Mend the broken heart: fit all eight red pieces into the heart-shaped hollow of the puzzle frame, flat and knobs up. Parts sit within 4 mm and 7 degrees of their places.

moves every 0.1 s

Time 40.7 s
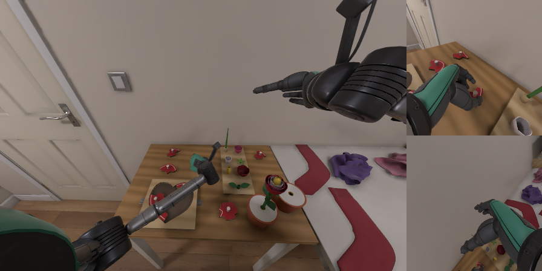C538 R547532341450539577585507552096t515488623i521606624m504606625r487607622l472604602e617544250 L501631368536571561587499450023t515480624i515427625m506456574r491460566l479461559e440603274

hold
hold
L500504500t500496500i500504500
L499508500
L500510500i500504500
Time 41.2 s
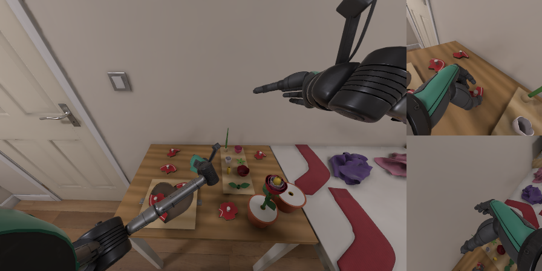C538 R547532341450539577585507552096t515488623i521606624m504606625r487607622l472604602e617544250 L501632369536571561587499450020t515478624i515428625m506456574r491460566l479461559e440603273

L500510500t500497500i500504500
L500508500i500504500
L500505500t500497500i500504500
Lt500497500i500504500
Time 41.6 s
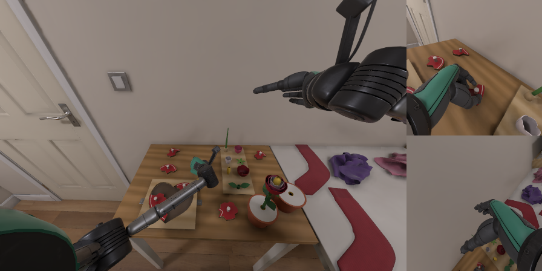C538 R547532341450539577585507552096t515488623i521606624m504606625r487607622l472604602e617544250 L501637369536571561587499450014t515474624i515434625m506456574r491460566l479461559e440603273

Li500504500
Lt499497500i500504500
Lt499497500i500504500
Lt500497500i501504500
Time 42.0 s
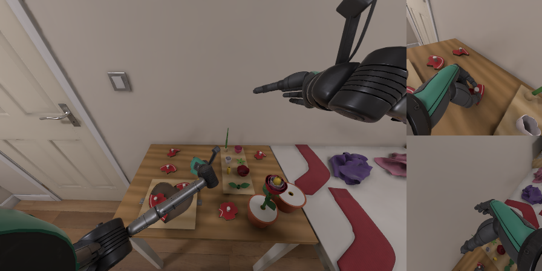C538 R547532341450539577585507552096t515488623i521606624m504606625r487607622l472604602e617544250 L501637369536571561587499450008t515471624i515438625m506456574r491460566l479461559e440603273

Lt500497500i500504500
Lt500497500i500504500
Lt500497500i500504500
Lt500499500i500502499
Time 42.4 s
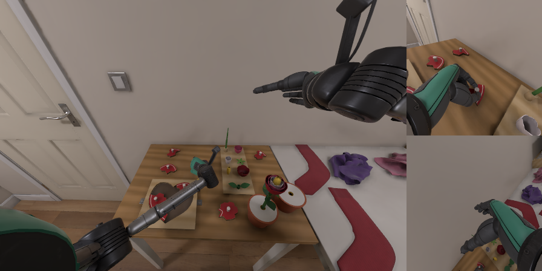C538 R547532341450539577585507552096t515488623i521606624m504606625r487607622l472604602e617544250 L501637369536571561587499450004t515468624i516442626m506456574r491460566l479461559e440603273

Lt501495499i501505498m500500498r499500498l500500499
L500499500m500500497r500500497l500500497
L500492500t501494499i501505499m500500497r500500497
L500483499500501500500m500500497r500500497l501500497
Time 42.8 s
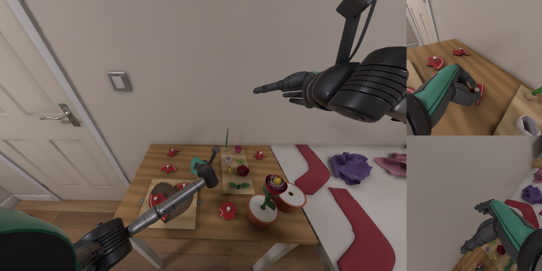C538 R547532341450539577585507552096t515488623i521606624m504606625r487607622l472604602e617544250 L501635369536571561587499451003t515468624i516443625m507456571r490460563l479461557e440603273

L498476496500503500500t500494498m500500497r500500497e489497502
L495474492500506500500i501506498m500500497r500499498l500499498e481497500
L490480483500511500500e469498492
L486490475500516500500e457496485
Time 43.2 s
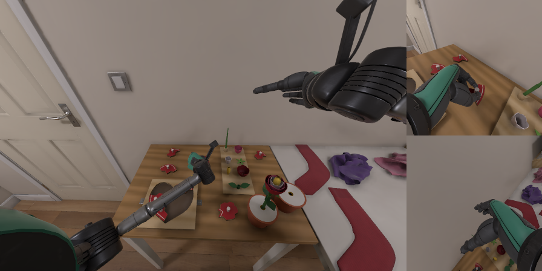C538 R547532341450539577585507552096t515488623i521606624m504606625r487607622l472604602e617544250 L500626366539571558583499445003t515467624i516443625m507456568r490460560l479460555e432602272

L485496471500518499500m500500498r499499499l500499499e451491482
L484499470500519499500
L484500470500519500500
L485500471500519500500
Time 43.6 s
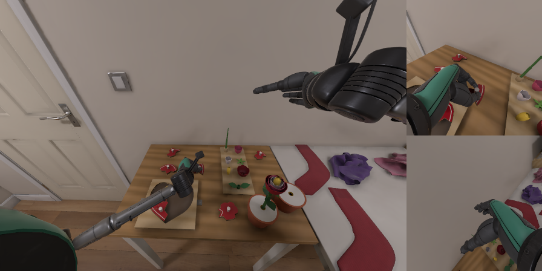C538 R547532341450539577585507552096t515488623i521606624m504606625r487607622l472604602e617544250 L493625351555571544563499423003t515468624i516443625m507456566r490459559l478459554e411597264

L485500471500519500500
L484500471500519500500e455464491
L484500471500518500500e458458494
L485499472500518500500
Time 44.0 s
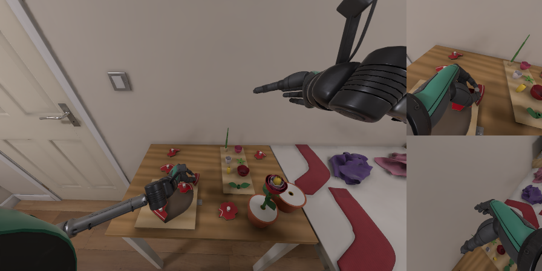C538 R547532341450539577585507552096t515488623i521606624m504606625r487607622l472604602e617544250 L487625338564571528540500408003t515468624i516443625m507456566r490459559l478459554e392582259

L485499472500519500500
L485500471500519500500
L485499472500519500500
L486500473499518500500
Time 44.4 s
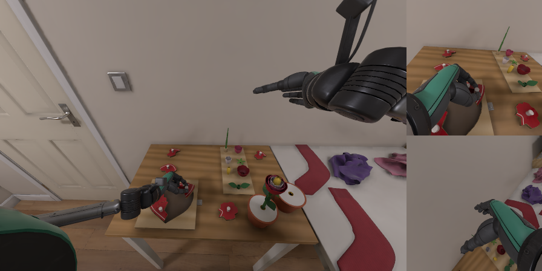C538 R547532341450539577585507552096t515488623i521606624m504606625r487607622l472604602e617544250 L481625325569571510513501401003t515468624i516443625m507456566r490459559l478459554e381561259

L488506476499516500500
L491511480500513500500
L494514487500508500500
L497514494500504500500t501494499i500505499
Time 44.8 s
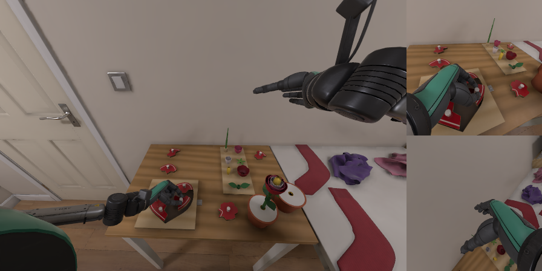C538 R547532341450539577585507552096t515488623i521606624m504606625r487607622l472604602e617544250 L477628316570572497495501400003t515468624i516443625m507456566r490459559l478459554e378552259

L499508498
hold
L500500500
hold
hold
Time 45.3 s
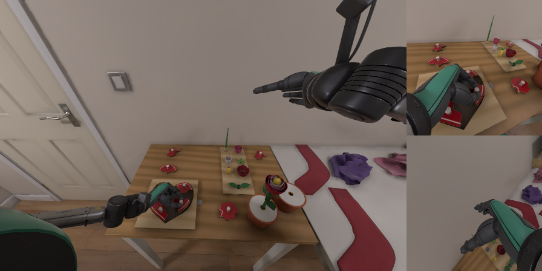C538 R547532341450539577585507552096t515488623i521606624m504606625r487607622l472604602e617544250 L477631316570572496493501400003t515467624i516442626m507456566r490459559l478459554e378554258

L501500499501501499500
L502501499503501499500
L501502500
L500503500
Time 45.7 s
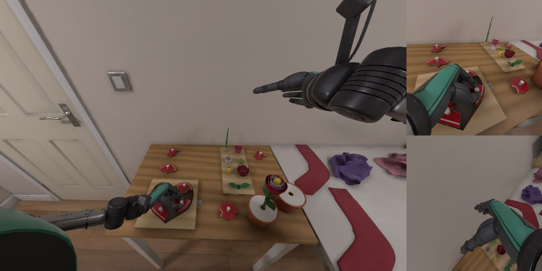C538 R547532341450539577585507552096t515488623i521606624m504606625r487607622l472604602e617544250 L478632316570571497492503400003t515467624i516442626m507456566r490459559l478459554e379556256

L500504500
L501505500
L501505499
L501505499
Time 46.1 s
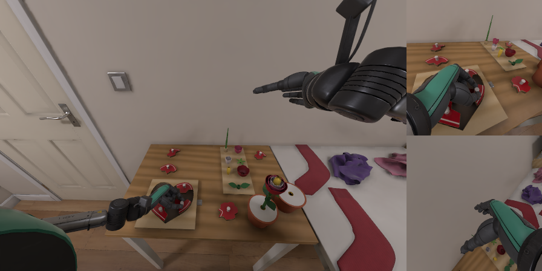C538 R547532341450539577585507552096t515488623i521606624m504606625r487607622l472604602e617544250 L478634316570571497492503400003t515467624i516442626m507456566r490459559l478459554e379559256

L500505499
L500503500
L500502500
hold
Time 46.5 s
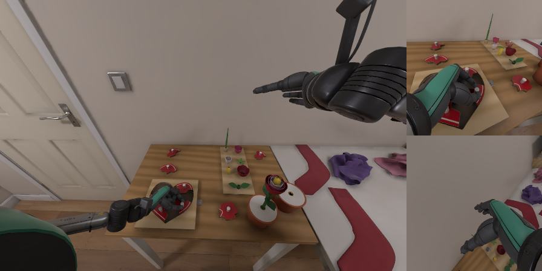C538 R547532341450539577585507552096t515488623i521606624m504606625r487607622l472604602e617544250 L478635315570571497492503400003t515467624i516442626m507456566r490459559l478459554e379560255

hold
Lt501496499i501504498
L500501499t500499500i500502500
Lt500501500i500499500
Li500499500
L500500500t500502500i500498500
Lt500503500i500498500
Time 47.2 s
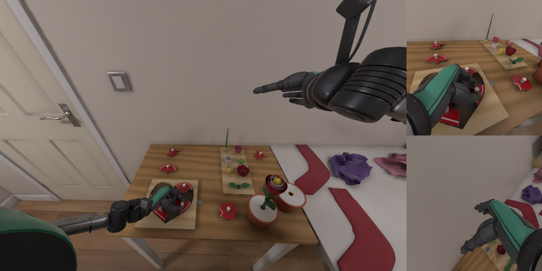C538 R547532341450539577585507552096t515488623i521606624m504606625r487607622l472604602e617544250 L478636315570571497492503400006t515469624i516440626m507456566r490459559l478459554e379560255

Lt500506500i499493500m500500501r500500501l500500501
Li499493499m500499503r500500502l501502503
Lt500502500m500499504
Lm500499504r500500502l501501504
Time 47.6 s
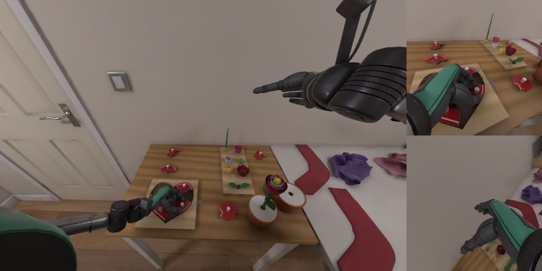C538 R547532341450539577585507552096t515488623i521606624m504606625r487607622l472604602e617544250 L478636315570571497492503400014t515474624i515434625m507455569r490459561l479461556e379560255

L500499500t500501500i500498500r500500502l500500503
L500492500t500506500i500494500m499500502r500500502l500500502
L499485502r500500502l500500501
L496482509500496500500m500500502r500500502
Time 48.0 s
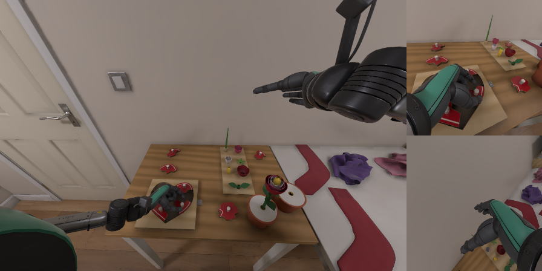C538 R547532341450539577585507552096t515488623i521606624m504606625r487607622l472604602e617544250 L478633316570571497492503400021t515478624i515428625m506455572r490459564l478461559e379557256

L491482518500492501500
L485488529500488501500m500501501r500501501e500488511
L481495537499485501500m500501501r500501501
L479499542499483502500
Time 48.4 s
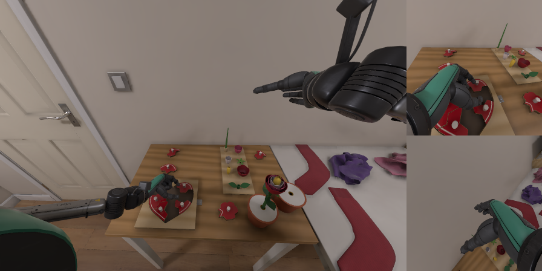C538 R547532341450539577585507552096t515488623i521606624m504606625r487607622l472604602e617544250 L473628325569572506506503400023t515480624i515427625m506456573r490459565l478461559e378553260

R500499500 L478499542499482502500
L479500541499482502500
L479500540499483502500
L479499541499483501500
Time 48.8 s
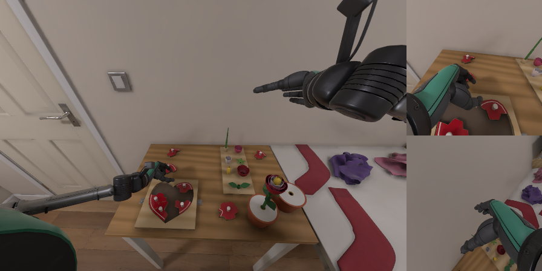C538 R547532341450539577585507552096t515488623i521606624m504606625r487607622l472604602e617544250 L462628346563574523534501406023t515480624i515427625m506456574r490460566l478461559e381560261

L480500540499483501500
L482502535499484501500
L485505529499487501500e512519508
L490508519499491501500
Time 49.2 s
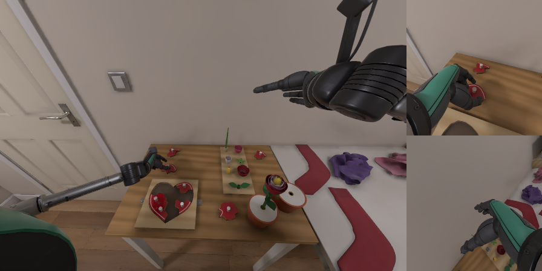C538 R547532341450539577585507552096t515488623i521606624m504606625r487607622l472604602e617544250 L454629361556575535554499416023t515480624i515427625m506456574r490460566l478461559e385569263

L495509511500495501500
L498507504
hold
hold
hold
